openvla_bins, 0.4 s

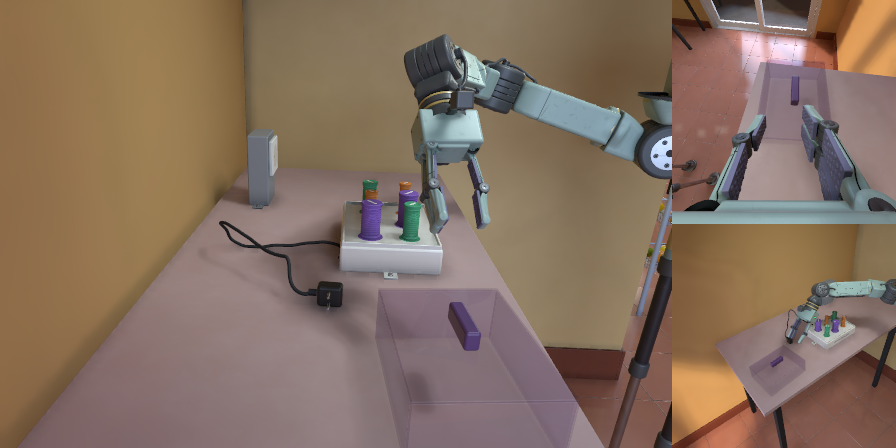R 160 -13 651, 6 91 -40, -99 2 -12, 46. Base. Camera 395, 3 -94 -35

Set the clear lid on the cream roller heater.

118 161 83 119 130 128 97 128 128 128
